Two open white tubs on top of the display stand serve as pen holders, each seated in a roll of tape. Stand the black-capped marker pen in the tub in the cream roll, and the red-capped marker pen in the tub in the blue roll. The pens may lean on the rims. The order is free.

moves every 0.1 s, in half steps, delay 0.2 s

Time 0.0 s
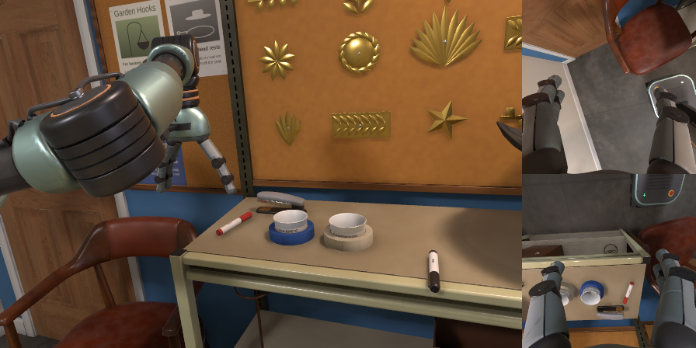C517 R464556427500600500408500539126t500425646i512574647m488574647e458519351 L279541496502590544568531433126t500575645i512426647m488426647e212484426

R498498498 L498498498
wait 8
R500500500502500500500t500501500i500499500m500499500
R510506513507500495500t500509500i500491500m500491500
R520514526511500492500t500512500i500488500m500488500
R524518531515500490500t500511500i500489500m500489500e515554518
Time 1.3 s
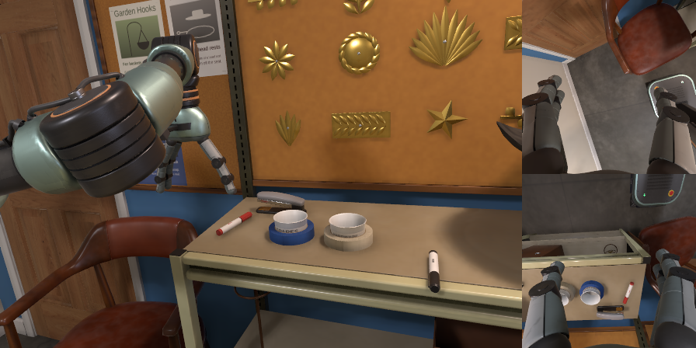C517 R465557428500600501408500539126t500426646i512573647m488573647e459521351 L279541496502590544568531433126t500575645i512426647m488426647e212484426

R525516535517500490500t500508499i500490499m500490499e515566518
R524518543519500489500t500506500i500489500m500489500e510552517
R525518547518502487500t500506500i500489500m500489500e510568525
R518518556521504489500t500506500i500488500m500488500e511606547
R515518563523504489500t500507500i500489496m500489496
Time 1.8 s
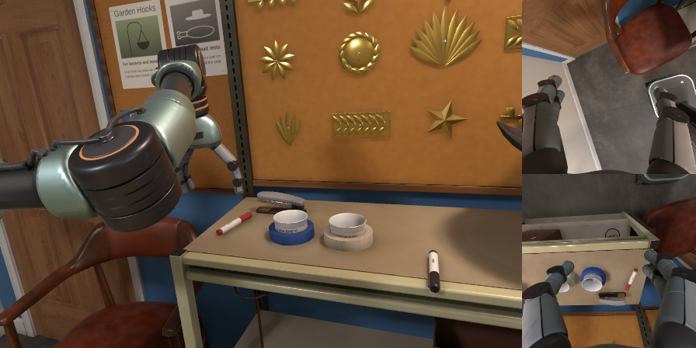C517 R472562438509598515408503539095t500442646i512554647m488554647e461536356 L279541496502590544568531433126t500575645i512426647m488426647e212484426

R513522567521506491500t500508500i500489491m500489491
R511522565519508493500t500509500i500487485m500487485
R505528566518508498500t500509497i500489488m500489488
R501530563516510500500t500509493i500490493m500490493
R495534563514510500500t500509489i500497497m500497497
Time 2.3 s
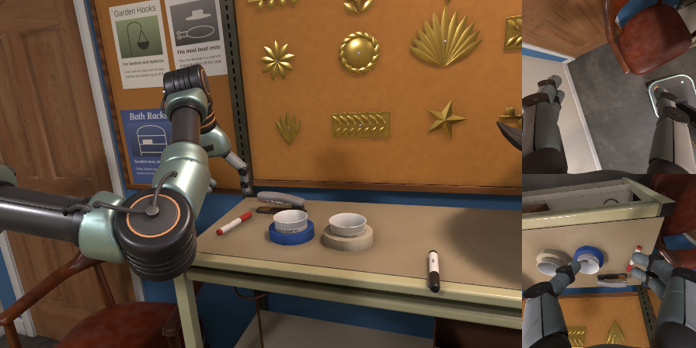C517 R476568455517593533411501545064t500453646i512534635m488534635e460560373 L279541496502590544568531433126t500575645i512426647m488426647e212484426

R490536560510510503500t500512487i500496499m500496499
R486538557509510505500t500510490
R481540555507510505500t500508495
R477542552505508505500t500500502
R473542550505508507500t500502503i500493498m500493498
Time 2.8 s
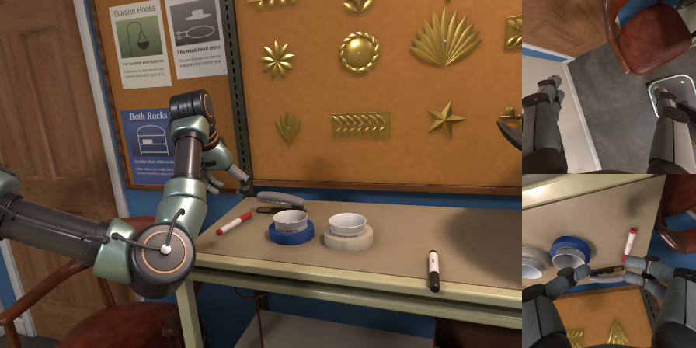C517 R474577471518590540415494552041t500469631i512527631m488527631e453575387 L279541496502590544568531433126t500575645i512426647m488426647e212484426

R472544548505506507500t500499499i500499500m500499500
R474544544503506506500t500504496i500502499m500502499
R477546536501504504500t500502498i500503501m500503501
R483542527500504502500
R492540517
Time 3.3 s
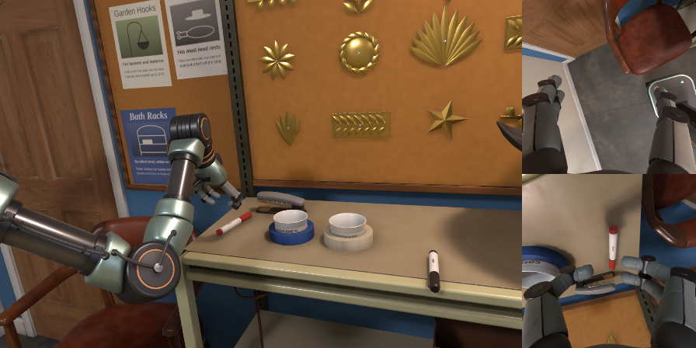C517 R467590486515590542419486557035t500472629i512525630m488525630e439588402 L279541496502590544568531433126t500575645i512426647m488426647e212484426

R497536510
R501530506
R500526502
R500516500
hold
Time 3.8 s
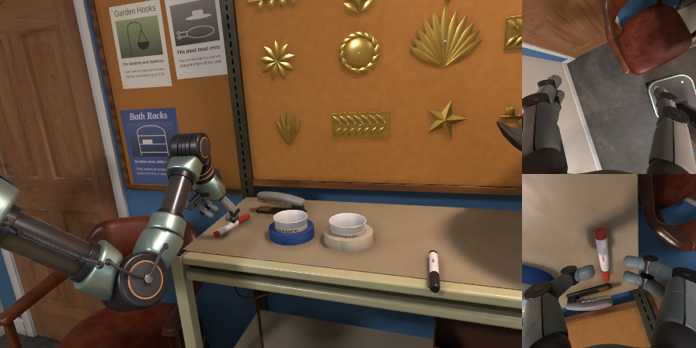C517 R466600490515590542420486558036t500473630i512526631m488526631e434592403 L279541496502590544568531433126t500575645i512426647m488426647e212484426

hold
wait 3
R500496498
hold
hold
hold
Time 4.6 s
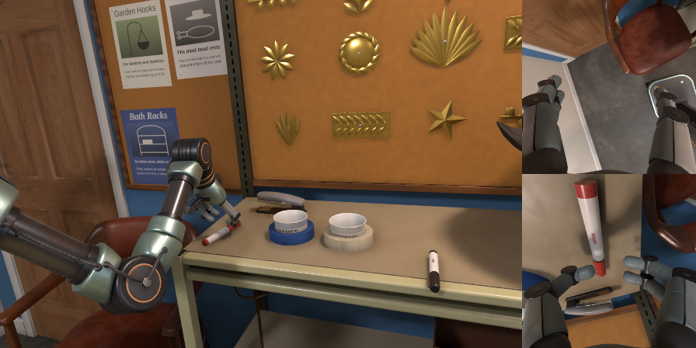C517 R466602490515590542420486558036t500473630i512526631m488526631e434593403 L279541496502590544568531433126t500575645i512426647m488426647e212484426

R492490483
R483482468
R475474453500502502500
R473474447
R473492451
R479512463
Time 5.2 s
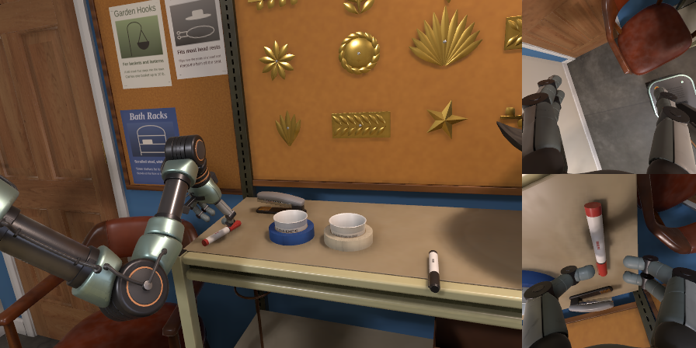C517 R462598483515590542421485559036t500473630i512526631m488526631e438592394 L279541496502590544568531433126t500575645i512426647m488426647e212484426

R487524482
R497524494500502500500
R500516500
hold
hold
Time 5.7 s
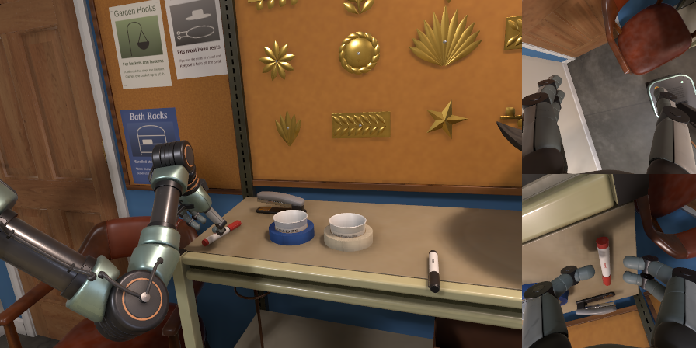C517 R459602476515590542421485560036t500473630i512526631m488526631e439593387 L279541496502590544568531433126t500575645i512426647m488426647e212484426

hold
R500510498t500502500i500499500m500499500
R500520500t500505498i500497499m500497499
R498524500t500502500i500499500m500499500
R498520498t500503499i500498499m500498499
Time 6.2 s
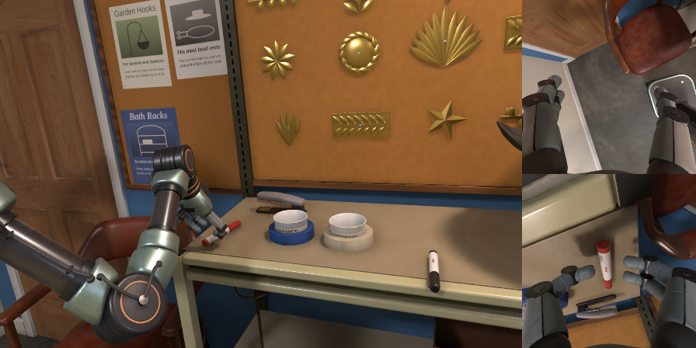C517 R459604477515590542421485560033t500475629i512525630m488525630e438594386 L279541496502590544568531433126t500575645i512426647m488426647e212484426

R500514498t500505499i500496499m500496499
R500508498t500499500i500499500m500499500
R500506498t500501500i500498500m500498500
Rt500502501i500496501m500496501
R500502498
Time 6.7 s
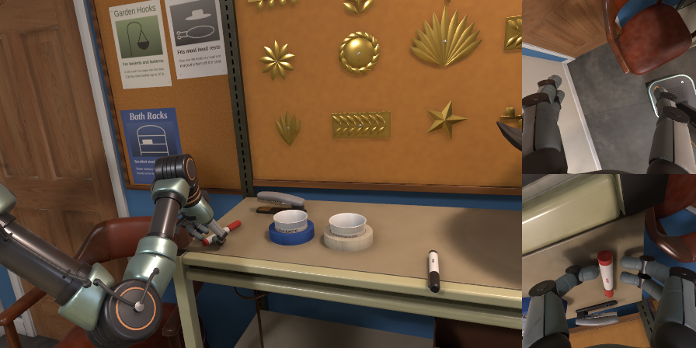C517 R459608477515590542421485560027t500478629i512522630m488522630e436595385 L279541496502590544568531433126t500575645i512426647m488426647e212484426

Rt500503501i500496501m500496501
Rt500503500i500495500m500495500
Rt500503500i500495500m500495500
Rt500503500i500495500m500495500
Rt500503500i500495500m500495500
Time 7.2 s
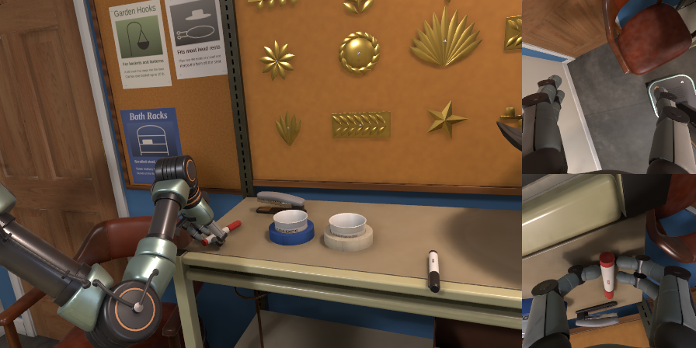C517 R459608477515590542421485560016t500482629i512516630m488515631e436595385 L279541496502590544568531433126t500575645i512426647m488426647e212484426

R500500498t500499500i500500501m500495500
Rt500500499i500499500m500499499
R500498498t500503498i500498499m500498498
R500486498t500506497i500496498m500497498
R500468498501502504500t500507497i500495498m500496498
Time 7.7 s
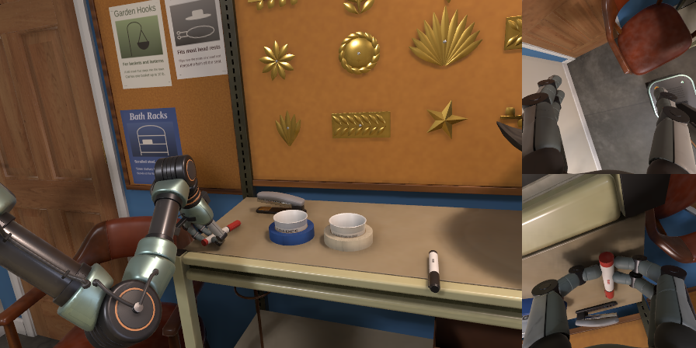C517 R459608477515590542421485560014t500482630i512514631m488512631e436595385 L279541496502590544568531433126t500575645i512426647m488426647e212484426

R506454497500512512500t500504498i500496498
R512448498499524520500
R520448497499528524500
R526452496499528524500
R531454494499530524500
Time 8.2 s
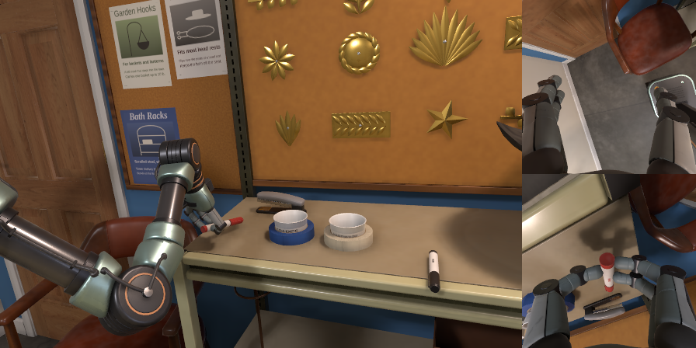C517 R461598477509591539433476570012t500484629i512513630m488512631e442589390 L279541496502590544568531433126t500575645i512426647m488426647e212484426

R533456493501530524500
R534456495501528524500
R534456495499528524500
R536458495499528524500
R537462493501528524500
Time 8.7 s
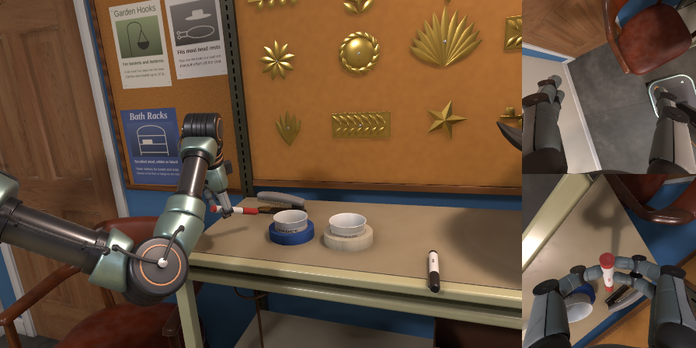C517 R470586476498593538461464585012t500484629i512513630m488512631e450579393 L279541496502590544568531433126t500575645i512426647m488426647e212484426

R539464493501528524500
R541466492499528524500
R545470492499528524500
R548474493499530524500
R548478493499530522500
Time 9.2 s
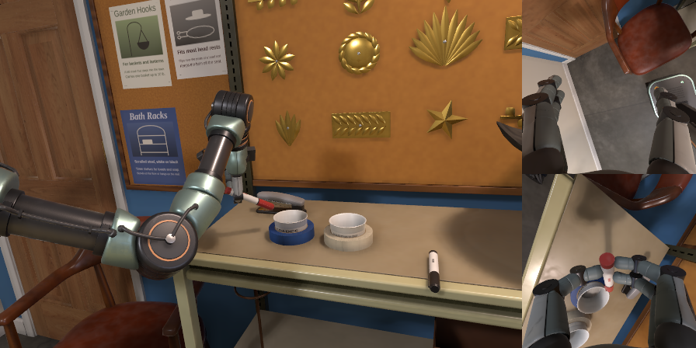C517 R481577474487591539493459591012t500484629i512513630m488512631e454570396 L279541496502590544568531433126t500575645i512426647m488426647e212484426

R546484494501526522500
R537496493500522518500
R525508494500518514500
R512508496
R502502498500504502500 L498500498
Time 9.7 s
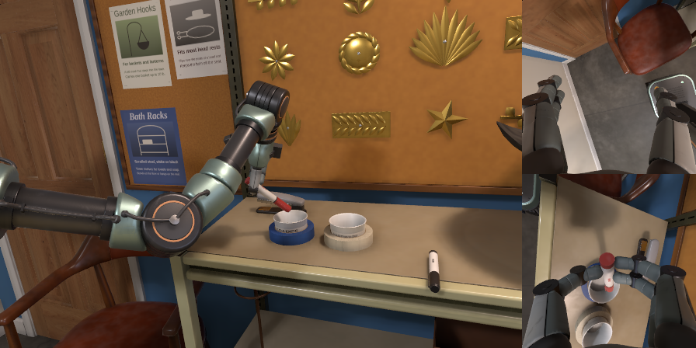C517 R491575473479588543521461590012t500484629i512513630m488512631e457564398 L279541496502590544568531433126t500575645i512426647m488426647e212484426

hold
hold
hold
hold
R503502495499502492500
R507510495496504484500
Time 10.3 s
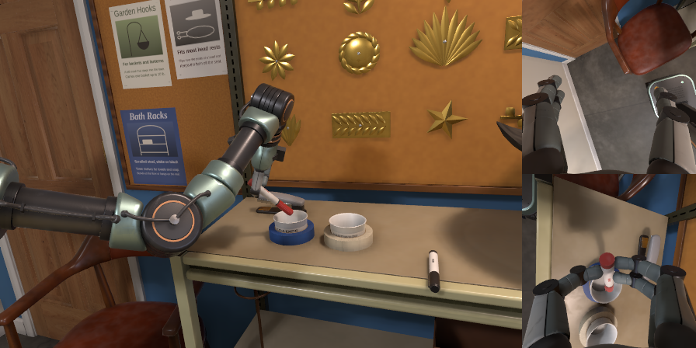C517 R492576473479588543523461589012t500484629i512513630m488512631e457564398 L279541496502590544568531433126t500575645i512426647m488426647e212484426

R504524497496504482500
R498538500496502484500
R500542500499502490500
R502538500
R504528499
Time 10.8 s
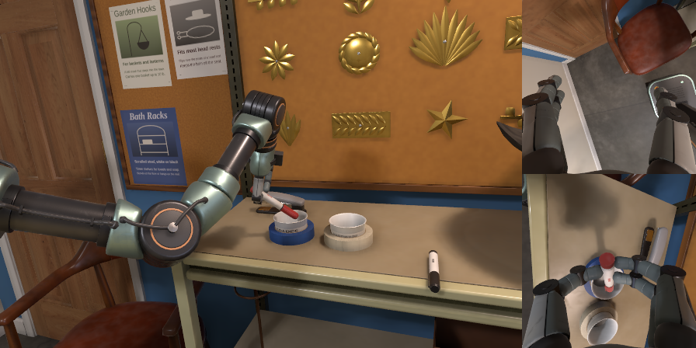C517 R493583473490591541520462590012t500484629i512513630m488512631e455569394 L279541496502590544568531433126t500575645i512426647m488426647e212484426

R502522500
R502516500
R500510498t500503499m500497498
R500506498t500501500i500499500m500499500
Rt500499500i500501500m500501500
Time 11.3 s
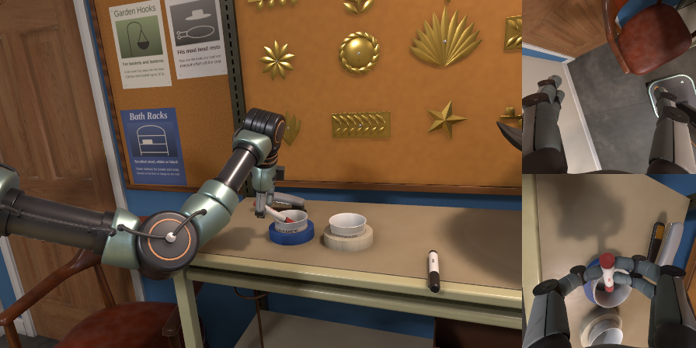C517 R494590473491591541521461590012t500484629i512513630m488512631e455571393 L279541496502590544568531433126t500575645i512426647m488426647e212484426

R498500498t500498500i500502500m500502500
Rt500496500i500503500m500504500
Rt500495500i500504500m500505500
Rt500492500i500509500m500511500
Rt500494500m500509500
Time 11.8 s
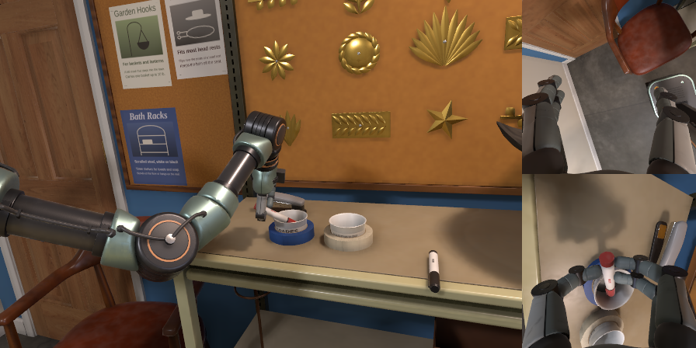C517 R494591473491591541521461590017t500481629i512516631m488515631e454571393 L279541496502590544568531433126t500575645i512426647m488426647e212484426

hold
Rt500499500
R499492496t500499500i500502500m500502500
R501476492498498498500
R504458485497492494500
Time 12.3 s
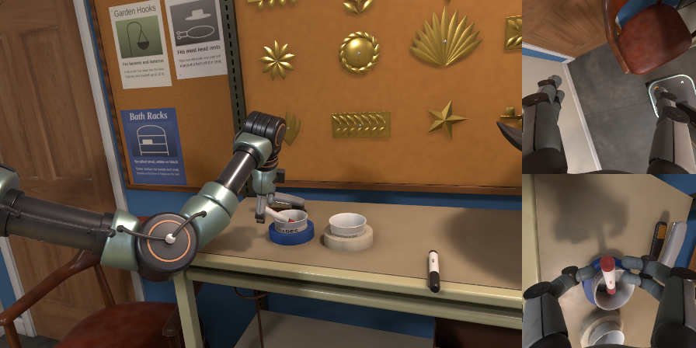C517 R494591473491591541521461590033t500474629i512524631m488524631e455571393 L279541496502590544568531433126t500575645i512426647m488426647e212484426

R514448472494484487500
R527450460491476481500
R542472450491472479500
R551496446491472479500
R559508443489472477500
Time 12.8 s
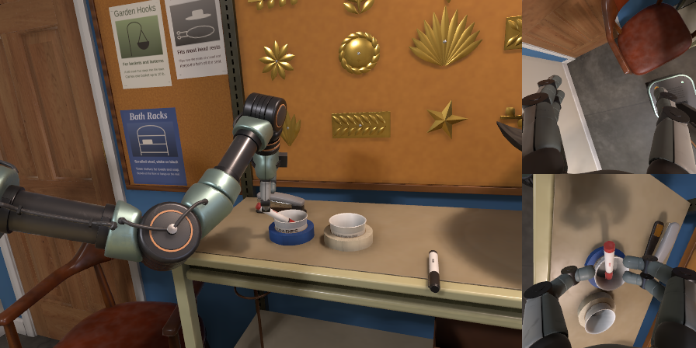C517 R499580467496593536504464593035t500474629i512525631m488525631e457565393 L279541496502590544568531433126t500575645i512426647m488426647e212484426

R559510445489472477500
R559510445489472477500
R557510444491472477500
R557510444491472477500
R557512444489470477500
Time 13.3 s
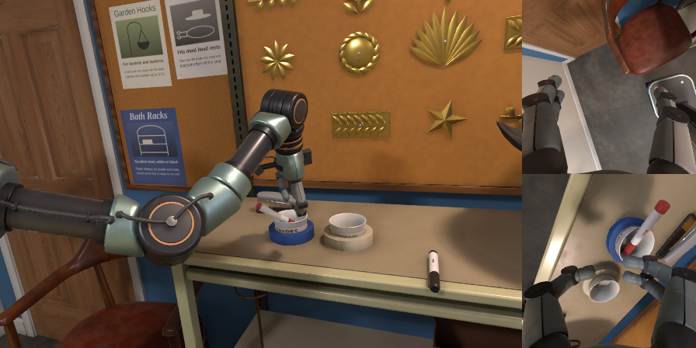C517 R515583452506596527473475593035t500474629i512525631m488526631e460561386 L279541496502590544568531433126t500575645i512426647m488426647e212484426

R557512446489470475500
R559510445490472475500
R559510443491472477500
R557510444491472477500
R555512444489472477500
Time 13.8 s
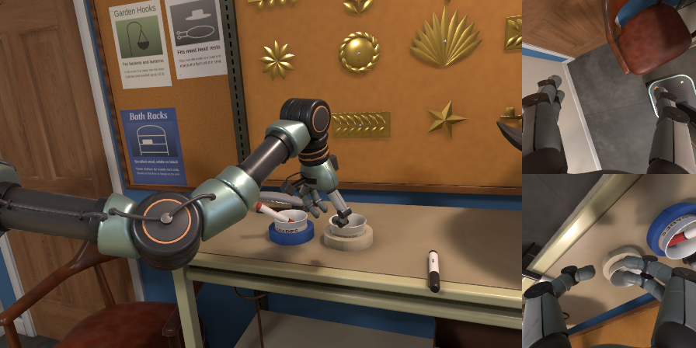C517 R532586438520595522446492584035t500474629i512525631m488526631e461558378 L279541496502590544568531433126t500575645i512426647m488426647e212484426

R557510444489472477500
R557510446491472477500
R557510446491472477500
R557510446489472477500
R555510446489472477500
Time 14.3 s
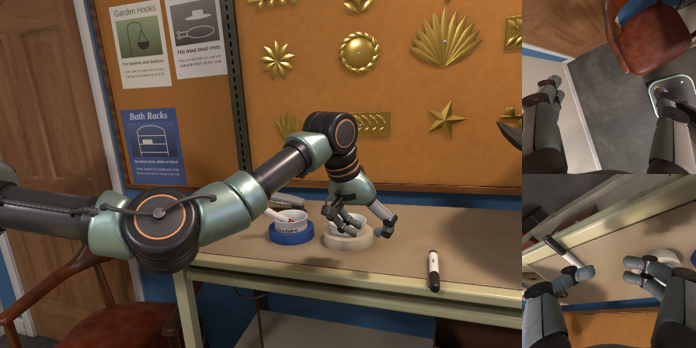C517 R548590423533592521426512567035t500474629i512525631m488526631e462555372 L279541496502590544568531433126t500575645i512426647m488426647e212484426

R555514446490470475500
R555518448491472477500
R549528459491474479500
R539538476491478481500
R525538490494484485500
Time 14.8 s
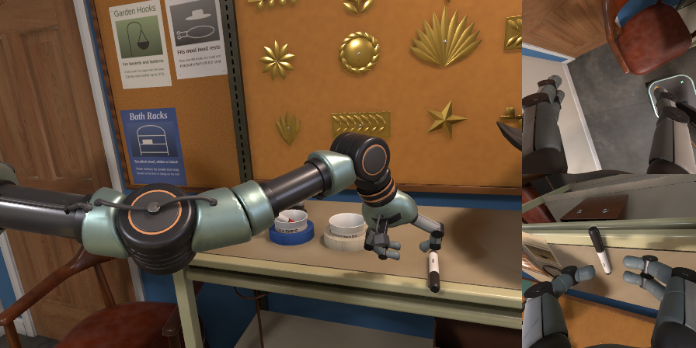C517 R564595409546586523416533544035t500474629i512525631m488526631e462553371 L279541496502590544568531433126t500575645i512426647m488426647e212484426

R514530498497488490500
R504514499497494494500
hold
hold
hold
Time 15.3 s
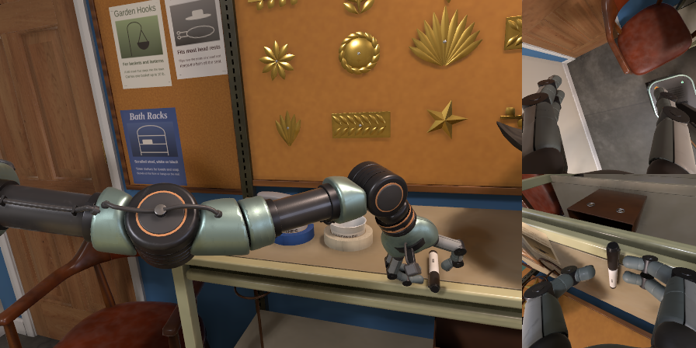C517 R569603408551582526415542532035t500474629i512525631m488526631e462555374 L279541496502590544568531433126t500575645i512426647m488426647e212484426

hold
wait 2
R496496501
hold
hold
R498498498t500502500i500499500m500499500
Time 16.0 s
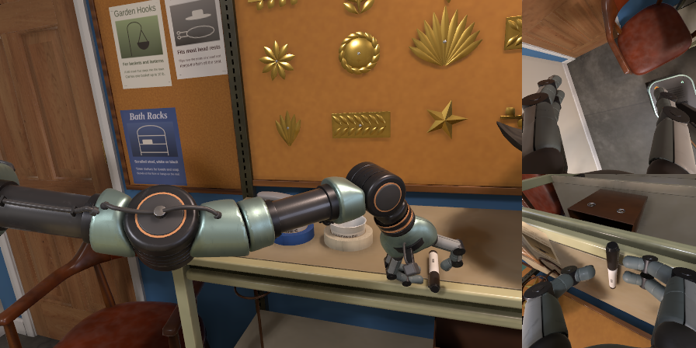C517 R569602408551582525416543532035t500474629i512525631m488526631e462555374 L279541496502590544568531433126t500575645i512426647m488426647e212484426

R500506498
R501514496t500504499i500497499m500497499
R499516496t500501500i500499500m500499500
R500514498t500503499i500497499m500497499
R498512498t500498500i500500501m500500501
R498506498t500502500i500496500m500496500
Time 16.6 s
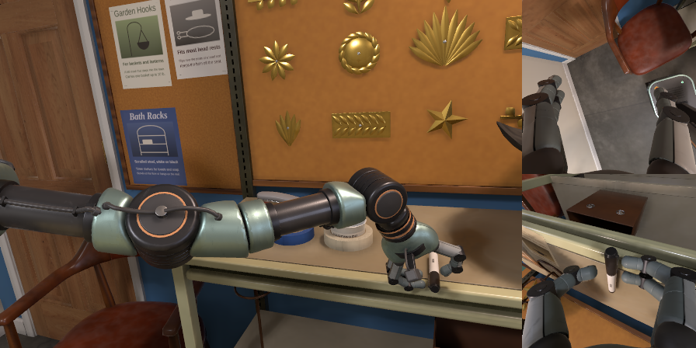C517 R570606407551582525415542533030t500477629i512523630m488524630e462555376 L279541496502590544568531433126t500575645i512426647m488426647e212484426

R498502498t500503501i500495500m500495500
R498504498500502500500i500495500m500495500
R498504500t500503500i500495500m500495500
R500506498500500500500t500503500i500495500m500496500
R500506498t500503500i500495500m500496501
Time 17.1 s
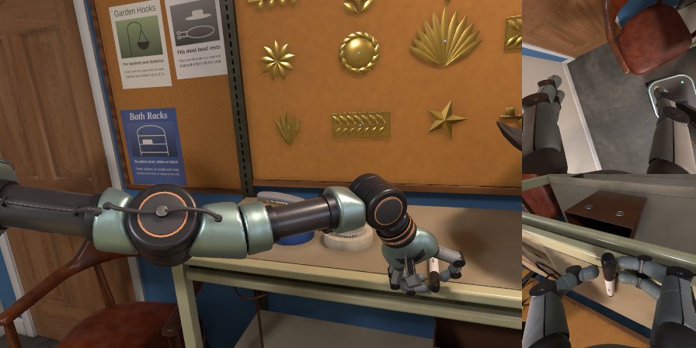C517 R569607407551582525416542533022t500480629i512518631m488518630e462556377 L279541496502590544568531433126t500575645i512426647m488426647e212484426

Rt500503500i500495500m500496501
Rt500504500i500495500m500496501
Rt500499500i500500499m500496501
Rt500501499i500499499m500500499
Rt500504497i500497498m500499498
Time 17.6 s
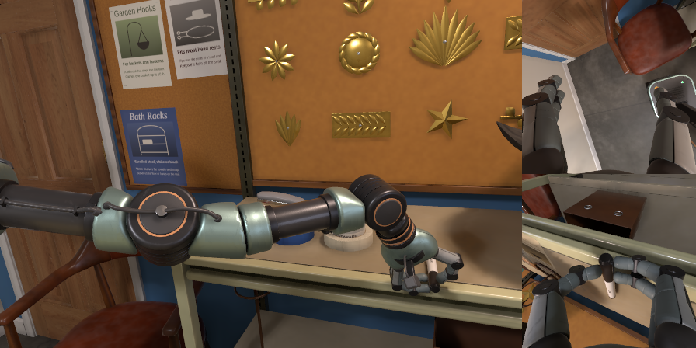C517 R569608407551582526415542533013t500483630i512512631m488513631e462555377 L279541496502590544568531433126t500575645i512426647m488426647e212484426

R500500498t500507496i500495498m500498498
R500486498m500497499
R500470500502502500500t500507497m500496499
R493458509507508505500t500506497
R484462518512514511500t500505498i500496499m500496499
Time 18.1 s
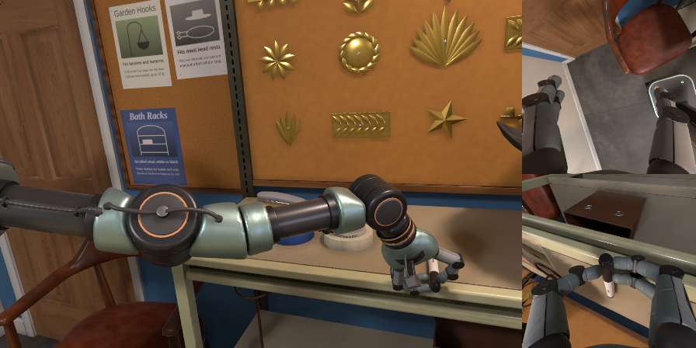C517 R570607407551582526415542533012t500483629i512512630m488513630e462555376 L279541496502590544568531433126t500575645i512426647m488426647e212484426

R480474529516518514500
R477486536521522519500
R475492540521526521500t500505497
R475494540521526521500
R475492538519524522500
